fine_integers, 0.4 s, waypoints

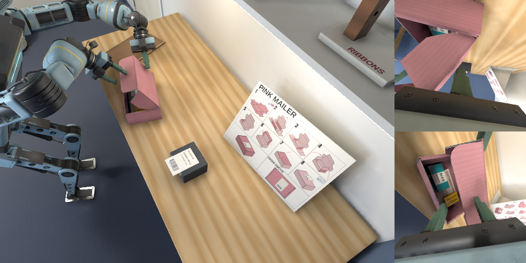R 524 -3 953, 62 2 -78, 78 2 62, 61. L 645 89 913, 5 -81 -59, 100 5 0, 0. Base. Camera 712 -805 1694, 10 53 -84, 98 -19 0
52400,-280,95288,18072,18678,6567,6091,64468,8926,91276,16032,16859,-8153,0,0,0,0

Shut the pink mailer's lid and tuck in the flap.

52427,-283,95257,18092,18652,6576,6086,63497,8892,91888,16305,16647,-8317,0,19,2,1
